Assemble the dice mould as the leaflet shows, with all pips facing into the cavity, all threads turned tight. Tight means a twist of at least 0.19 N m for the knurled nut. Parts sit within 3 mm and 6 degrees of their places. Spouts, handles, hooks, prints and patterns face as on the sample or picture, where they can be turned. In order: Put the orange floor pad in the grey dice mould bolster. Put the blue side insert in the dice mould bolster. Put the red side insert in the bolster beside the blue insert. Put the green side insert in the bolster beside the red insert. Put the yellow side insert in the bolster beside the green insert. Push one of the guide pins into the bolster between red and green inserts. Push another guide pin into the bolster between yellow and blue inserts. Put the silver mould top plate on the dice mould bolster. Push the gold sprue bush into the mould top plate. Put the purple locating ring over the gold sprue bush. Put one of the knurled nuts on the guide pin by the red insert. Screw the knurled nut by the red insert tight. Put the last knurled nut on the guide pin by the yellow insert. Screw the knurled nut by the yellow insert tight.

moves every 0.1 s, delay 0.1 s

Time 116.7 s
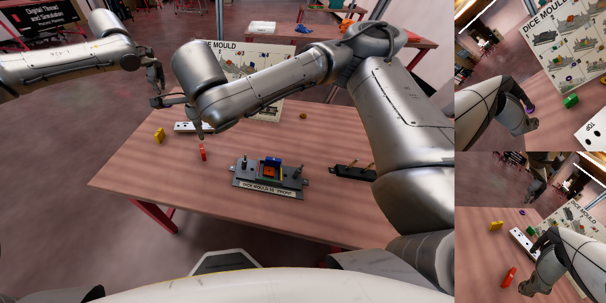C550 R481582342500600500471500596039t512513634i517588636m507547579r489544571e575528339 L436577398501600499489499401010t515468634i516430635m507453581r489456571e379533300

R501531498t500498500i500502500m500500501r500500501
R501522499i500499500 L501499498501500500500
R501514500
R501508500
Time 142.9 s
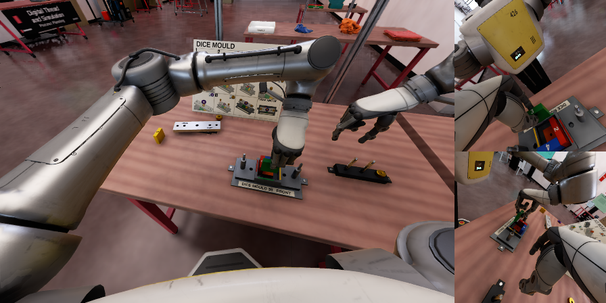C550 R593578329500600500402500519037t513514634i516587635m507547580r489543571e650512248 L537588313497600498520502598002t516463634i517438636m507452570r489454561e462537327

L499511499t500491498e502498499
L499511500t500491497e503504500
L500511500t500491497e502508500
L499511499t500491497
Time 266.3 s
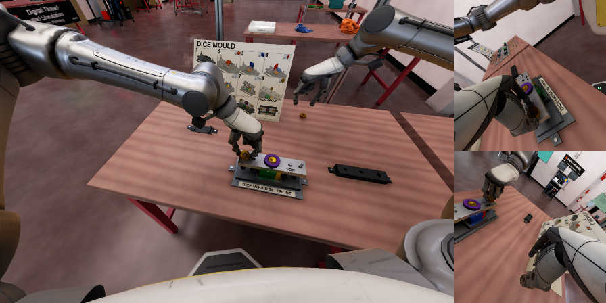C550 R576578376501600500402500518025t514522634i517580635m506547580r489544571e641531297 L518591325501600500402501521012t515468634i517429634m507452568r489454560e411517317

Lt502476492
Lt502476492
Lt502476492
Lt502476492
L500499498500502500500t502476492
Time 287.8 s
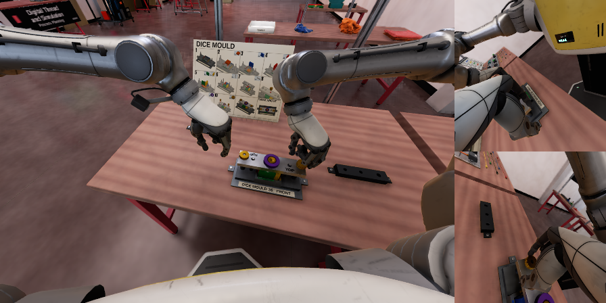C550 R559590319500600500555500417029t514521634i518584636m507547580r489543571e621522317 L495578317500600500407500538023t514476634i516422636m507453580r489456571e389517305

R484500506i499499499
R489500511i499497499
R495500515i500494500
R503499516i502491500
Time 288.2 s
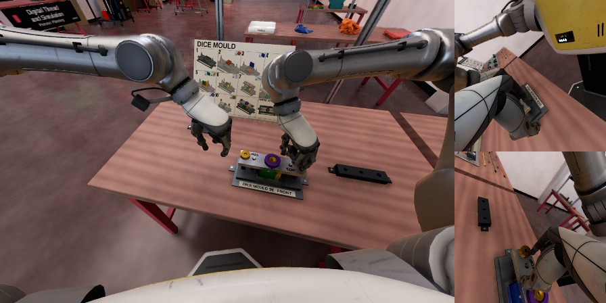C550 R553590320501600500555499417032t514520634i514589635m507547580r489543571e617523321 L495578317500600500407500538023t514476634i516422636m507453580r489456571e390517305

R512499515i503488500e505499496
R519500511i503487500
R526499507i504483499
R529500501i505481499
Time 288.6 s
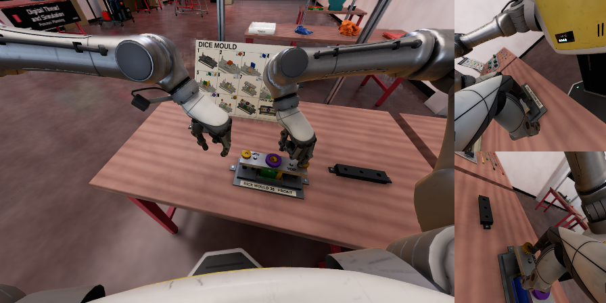C550 R555590325499600499551500414033t514520634i513592635m507547580r489543571e621523321 L496578318501600501407501538023t514476634i516422636m507453580r489456571e392517307

R506502502500500501500t499495500i505484499 B500500500
R503502505t499493500i506486499
Ri506479500 L501500501
Ri507476500
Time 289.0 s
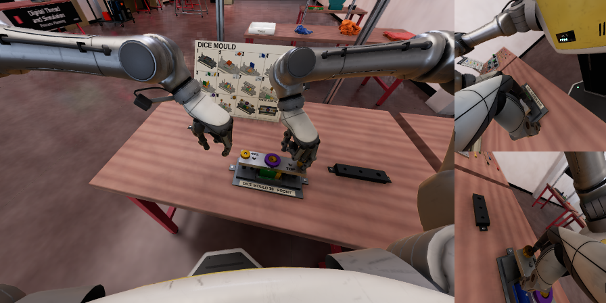C550 R555591323497600499548500412042t513515634i513600634m507547580r489543571e619523319 L495578318500600500407500538023t514476634i516422636m507453580r489456571e389517306

Ri506472499
R498500503501498500500i505469499
Ri504467498
Ri504465497
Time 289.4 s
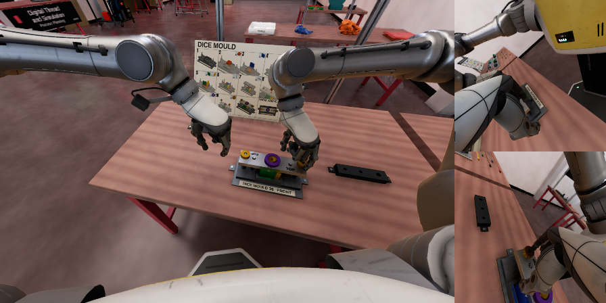C550 R555590323498600499549500413044t512513634i516601634m507547580r489543571e620523320 L495578318500600501407500538023t514476634i516422636m507453580r489456571e390517306

Ri504463497
Ri504462496
Ri504460495
Ri505460495
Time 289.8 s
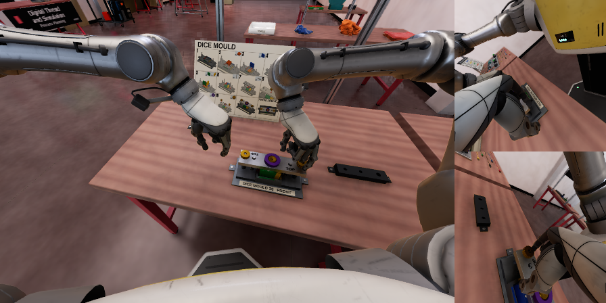C550 R555590323498600498549500413043t512513634i515599635m507547580r489543571e619524320 L495578318500600501407500538023t514476634i516422636m507453580r489456571e390517306

hold
Ri507464495
hold
Ri501503501
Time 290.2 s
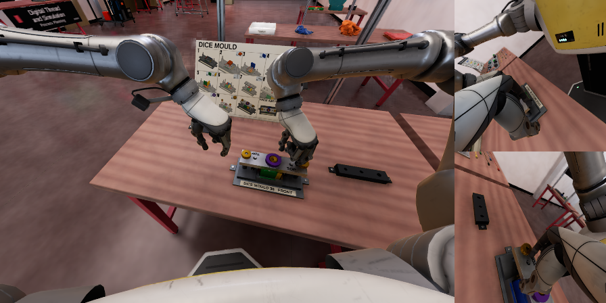C550 R555590324498600499549500413025t512513634i520562631m507547580r489543571e620524320 L495578318501600500407500538023t514476634i516422636m507453580r489456571e391517306

Ri497524505
Ri497526505
Ri497525503
Ri496528502
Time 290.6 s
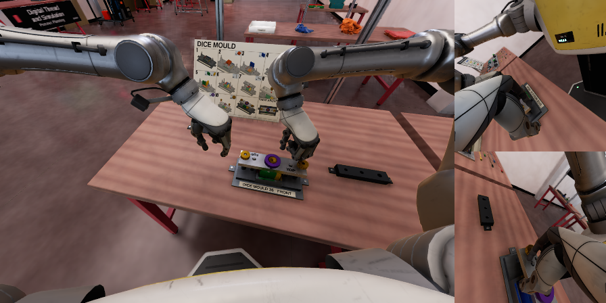C550 R555590324498600499550501413028t512513634i519568633m507547580r489543571e619523319 L495578317500600500407500538023t514476634i516422636m507453580r489456571e390517305

Ri496530501
Ri497532500
Ri498534500
Ri498536499
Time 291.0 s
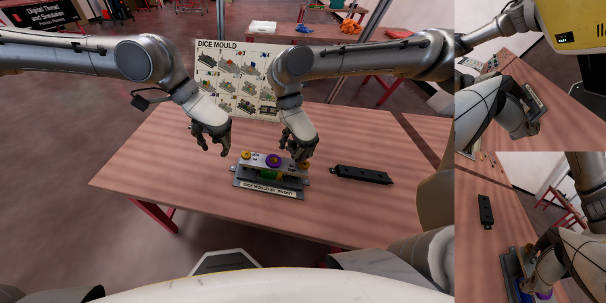C550 R554590324498600499550501414031t512513634i517573634m507547580r489543571e619523319 L495578317500600500407500538023t514476634i516422636m507453580r489456571e390517305

Ri498539498
Ri499540497
Ri500542496
Ri501542495
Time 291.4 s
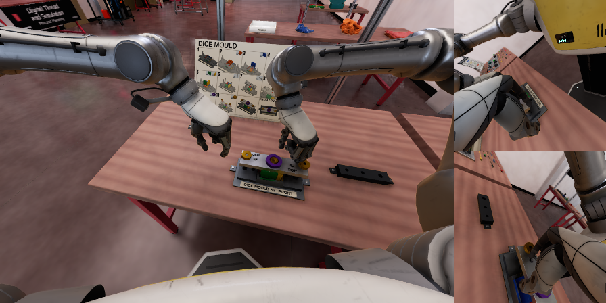C550 R554590324498600500550501413033t512513634i515578635m507547580r489543571e620523319 L495578317501600500407500538023t514476634i516422636m507453580r489456571e391516304

Ri502541494
Ri503540494
Ri504539494
hold
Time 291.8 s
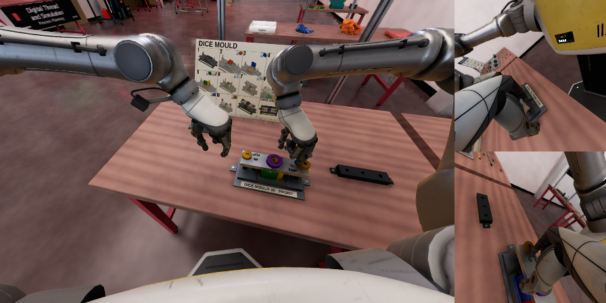C550 R554590324497600500549501413035t512513634i515583635m507547580r489543571e620523319 L496578317501600500407501538023t514476634i516422636m507453580r489456571e391516305

Ri506535495
Ri505511498
Ri498479504
Ri497472505
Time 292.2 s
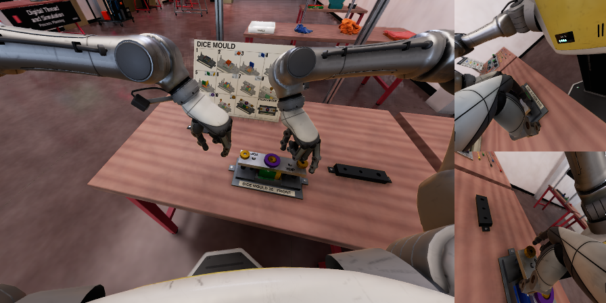C550 R555591323497600499550501413053t512513634i520619631m507547580r489543571e619523319 L495578317500600501407500538023t514476634i516422636m507453580r489456571e389517306

Ri498477503
Ri499479502
Ri500477501
Ri501476501
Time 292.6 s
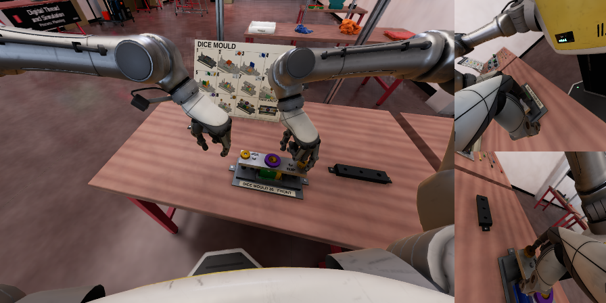C550 R555591323498600499550500414046t512513634i515604634m507547580r489543571e620523319 L495578317500600500407500538023t514476634i516422636m507453580r489456571e390517306

Ri503474500
Ri504472500
Ri505470500
R500499502i503490502
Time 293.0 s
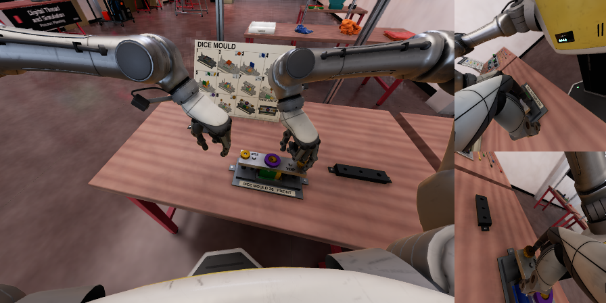C550 R555591323498600499550500413044t512513634i513601634m507547580r489543571e619523320 L495578317500600500407500538023t514476634i516422636m507453580r489456571e390517306

R504499499501498500500t500503500i503496501
R507500495501496499500i503497501
R509500491501496499500i503498501
R509499488501496499500
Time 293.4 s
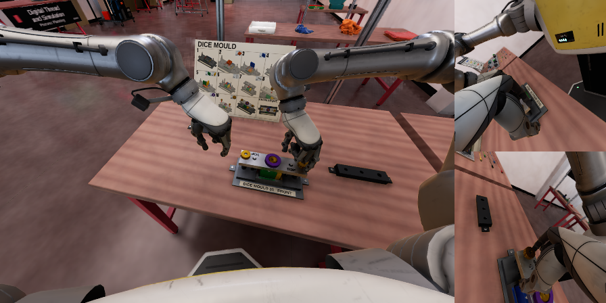C550 R557591321498600499552500414042t513515634i514600635m507547580r489543571e621523318 L495578317500600500407500538023t514476634i516422636m507453580r489456571e390517305

R509499487501496499500t500501500
R506499489501497499500
R503500494i500501500
hold
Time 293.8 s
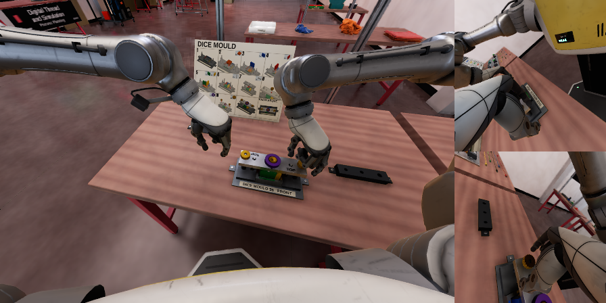C550 R560591317499600501556501417040t513516634i516598636m507547580r489543571e623523316 L495578317500600500407500538023t514476634i516422636m507453580r489456571e390517305

hold
hold
Ri500497501
Rt499496500i500501500
Rt500499500i500497500
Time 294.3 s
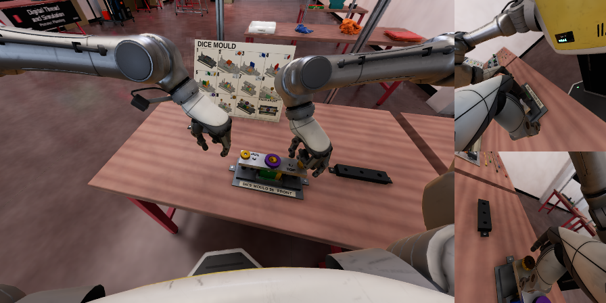C550 R560591317500600501556501417040t513516634i516598636m507547580r489543571e624523315 L495578317500600500407500538023t514476634i516422636m507453580r489456571e390517305

Rt500501500i500495499
Rt500502500i500491500
Ri500490500
Ri500489500
Ri500496500
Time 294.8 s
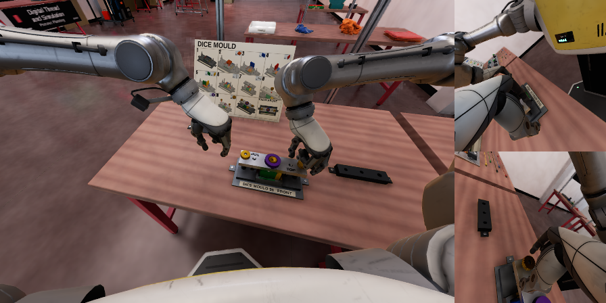C550 R560591317500600501556501417036t513516634i516589636m507547580r489543571e624523315 L495578317500600500407500538023t514476634i516422636m507453580r489456571e390517305

Ri500496500
Rt500501500i500497500
Rt500502500
Rt500503500
Rt500502500i500497500
R500499498t500501500
R501498496t500503500i500497500
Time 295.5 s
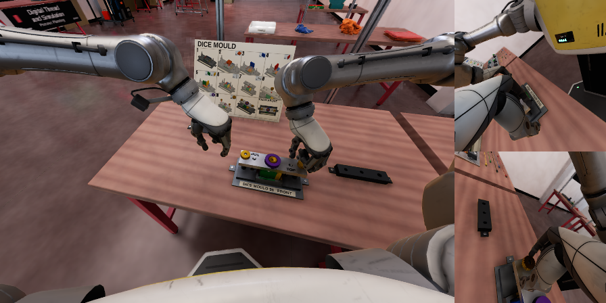C550 R560591317500600501556501417029t513519634i516581636m507547580r489543571e624523315 L495578317500600500407500538023t514476634i516422636m507453580r489456571e390517305

R502497495499501499500t501505500
R501498496t500502500i500497500
Rt500506499i500493499m500500499r500500499
Rt500501500i500499500m499500500r501500500
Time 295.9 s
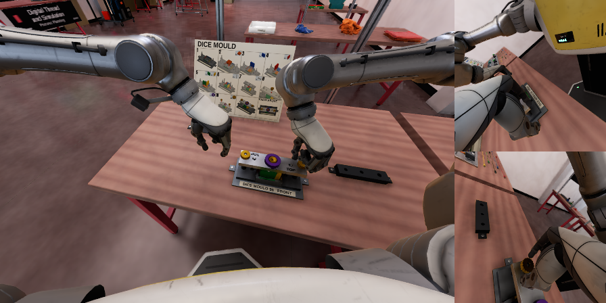C550 R561590316500600500555500417024t514522634i516578636m507547580r489543571e624522315 L495578317500600500407500538023t514476634i516422636m507453580r489456571e390517305

Rt500501500m500500501
Ri500503500m500500501r500500501
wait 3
R500499499500501500500
Rt501502500i500499500
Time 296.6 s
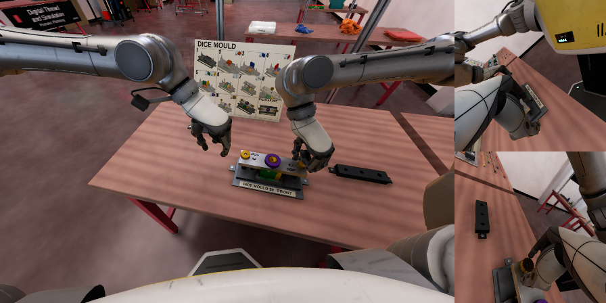C550 R561590316501600500555500417022t514524634i517577635m507547580r489543572e624522315 L495578317500600500407500538023t514476634i516422636m507453580r489456571e390517305

Rt501505500i500496500
Rt501505500
Rt501504500i500496500
Rt501504500i500496500
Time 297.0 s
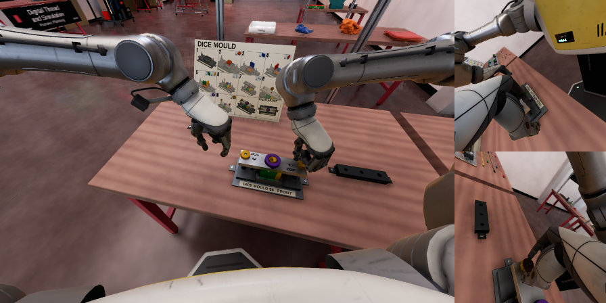C550 R561590316500600500554499416016t515528634i517574635m507547580r489543572e624522315 L495578317500600500407500538023t514476634i516422636m507453580r489456571e390517305

Rt500499500i500496500
Ri500495500
Rt500504499i500497499r500500499
Rt501512497i501491497m500500497r500500497
R499500499t502518495i502485495
Rt501518495i502484495m500500496r500500497
Rt501517496m500500497r500500497
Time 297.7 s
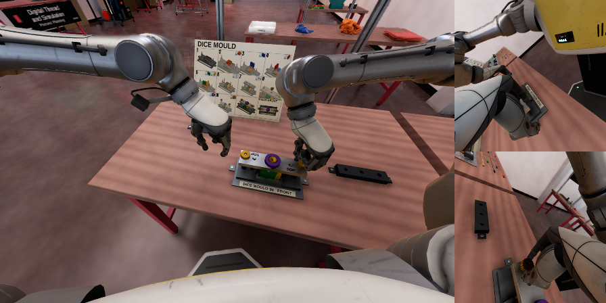C550 R561591316500600500554499416012t515530634i517570635m507547578r489543569e624522315 L495578317500600500407500538023t514476634i516422636m507453580r489456571e390517305

Rt501516496m500500497r500500497
Rt501516496m500500497r500500497
Rt501516495m500500497r500501497
R499499498500502501500t501516495m500500497r500501497
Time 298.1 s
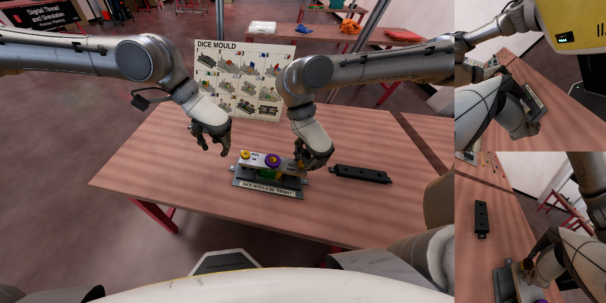C550 R561591316500600500555499416012t515530634i517570635m507547574r489543565e624522315 L495578317500600500407500538023t514476634i516422636m507453580r489456571e390517305

R499499498500513501500t501516495m500500497r500501497e505497494
R500499499500524500500t501516496m500500497
R500499499500530500500t501516496m500500497r500501498
R499499498500531500500t501516496m500501498
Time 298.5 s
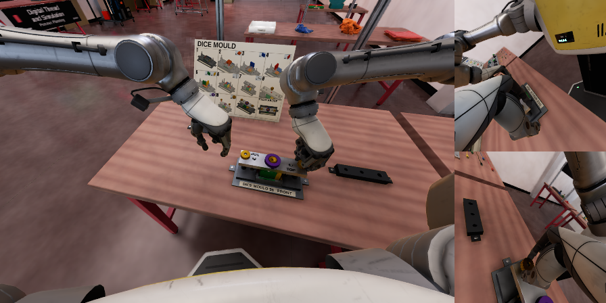C550 R561590316500600500534500406012t515530634i516570635m507547570r489545562e628521311 L495578317500600500407500538023t514476634i516422636m507453580r489456571e390517305

R500499498500532500500t501516496m500501498r500502499
R500499499500532500500t501517496m500501499
R500499499500531500500t501517495e516496479
R499499499500531500500t501517495
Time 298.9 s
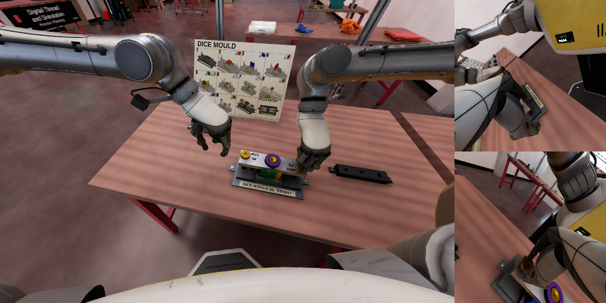C550 R561590316500600500494500400013t515530634i516570635m507548568r489546560e633521305 L495578317500600500407500538023t514476634i516422636m507453580r489456571e389517305

R499499499500531500500t501517495
R500499499501531500500t501517495
R500499499501531501500t500517495
R500499498500531501500t500516495
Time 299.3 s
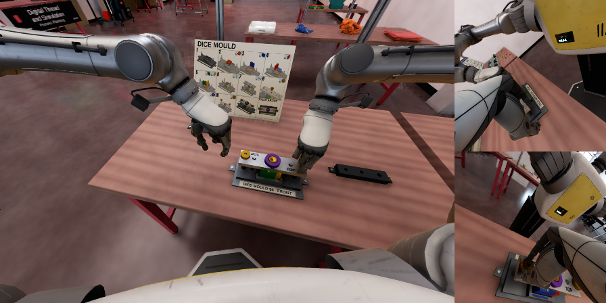C550 R561590316501600500447500415013t515530634i516570635m507549568r489547560e642520292 L495578317500600500407500538023t514476634i516422636m507453580r489456571e389517305

R500499498500531500500t500516495
R500499499500531500500t500517495
R500499499501531500500t500516496
R500499498501529500500t500516496
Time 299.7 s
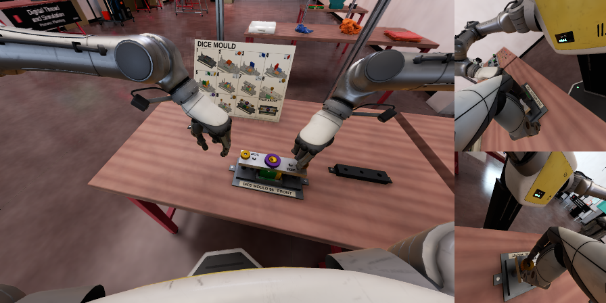C550 R561591316500600499418500443013t515530634i516570635m507549568r489547560e646519283 L495578317500600500407500538023t514476634i516422636m507453580r489456571e389517305

R500499498501518501500t500516496
R500499499500507501500t500516495
R499499499500501500500t500516495
Rt500516495
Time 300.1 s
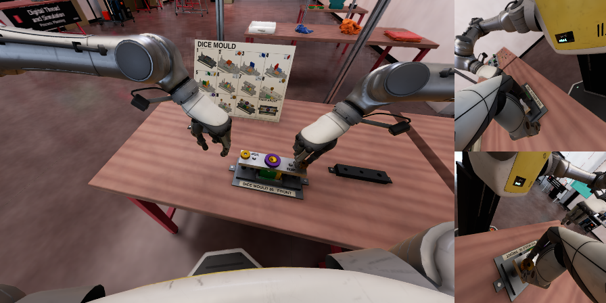C550 R561591316499600500405499468013t515530634i516570635m507549568r489547560e649518274 L495578317500600500407500538023t514476634i516422636m507453580r489456571e389517306

Rt500516496
Rt501516496i502485496
Rt501515496i502486496
Rt501514496i502487496
Rt501514496
Rt501513497i502488497
Rt501513497
Rt501513497
Rt501513497
Rt501513497
Rt501512497
Rt501512497
Rt501512497
Rt501512497
Rt501512497
Rt501512497
Rt501512497
Rt501506499i501494499
Rt500501500i500499500
Rt500499500i500501500
hold
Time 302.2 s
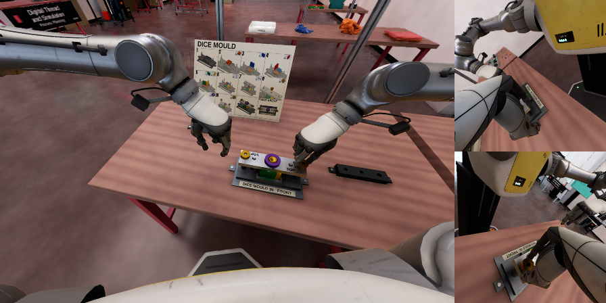C550 R561590316500600500406500467015t515528634i516572635m507549568r489547560e649518274 L495578317500600500407500538023t514476634i516422636m507453580r489456571e389517305

Rt500499500i500501500
Ri500501500
Rt499497500i500504500
Ri500503500
Rm500499502r500499502
Rm500499506r500498505
Rm500500506r500499506
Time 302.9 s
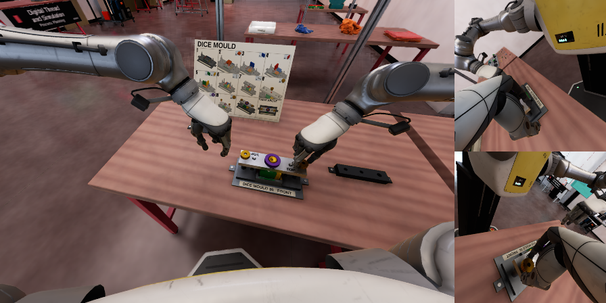C550 R561590316500600500406500467020t514525634i516576635m507548568r489546561e649518274 L495578317500600500407500538023t514476634i516422636m507453580r489456571e389517305

Rm500500507r500499506
Rm500499506r500499505
Rr500499504
Rm500500502
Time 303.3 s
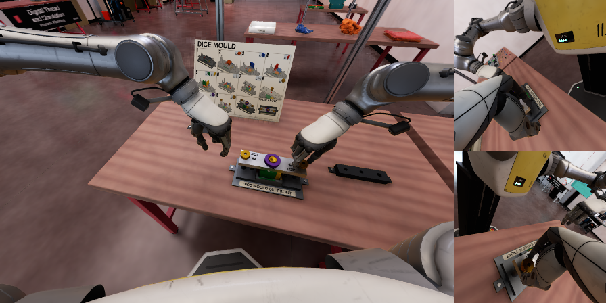C550 R561590316500600500406500467020t514525634i516576636m507547578r489544569e649518274 L495578317500600500407500538023t514476634i516422636m507453580r489456571e389517305

Rm500501502
R499499499500493500500
R499499499500481500500
R499499500500472500500
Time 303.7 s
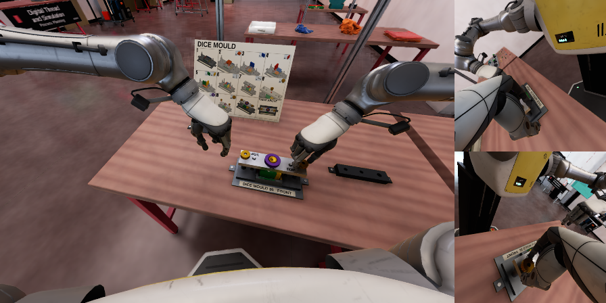C550 R561590316500600500408500461020t514525634i516576636m507547580r489544571e648519278 L495578317500600500407500538023t514476634i516422636m507453580r489456571e389517306

R499500500500468500500
R499499499500467499500
R499499498500468499500
R498499498500468499500
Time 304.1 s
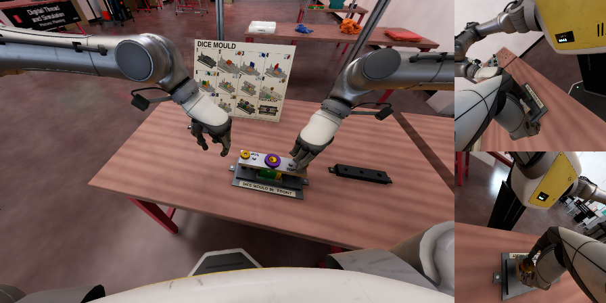C550 R561591316500600500431500428020t514525634i516576636m507547580r489544571e644521287 L495578317500600500407500538023t514476634i516422636m507453580r489456571e389517305

R499499499500468500500
R499499499500468500500
R499499499500475499500
R499499499500487499500
